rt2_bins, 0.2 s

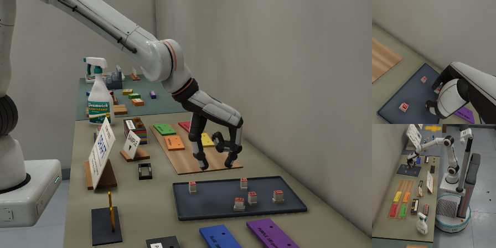R 630 -68 103, -2 2 -100, 99 16 -1, 23, tips 21 36 176, 22 98 178, 9 62 105, -14 57 94, -31 56 85. Base. Camera 519 -1075 464, 4 97 -25, 100 -5 -3

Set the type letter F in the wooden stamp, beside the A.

0 139 110 119 127 127 99 212 128 128 128 128 128 128 128 128 128 128 128 128 128 128 128 128 128 128
